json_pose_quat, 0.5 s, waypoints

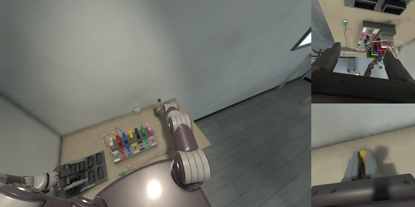R 672 -317 12, 72 -3 -70, -4 -100 0, 15. L 298 281 192, 15 -67 -73, 99 8 13, 94. Base. Camera 14 -29 910, 61 -26 -75, -39 -92 0
{"right": {"position": [0.672, -0.317, 0.012], "rotation": [0.008, 0.921, -0.019, 0.388], "gripper": 0.015}, "left": {"position": [0.298, 0.281, 0.192], "rotation": [0.309, 0.647, 0.668, -0.199], "gripper": 0.094}, "base": [0.000, 0.000, 0.000]}

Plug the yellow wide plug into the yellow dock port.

{"right": {"position": [0.571, -0.318, 0.142], "rotation": [-0.196, 0.888, -0.186, 0.373], "gripper": 0.000}}
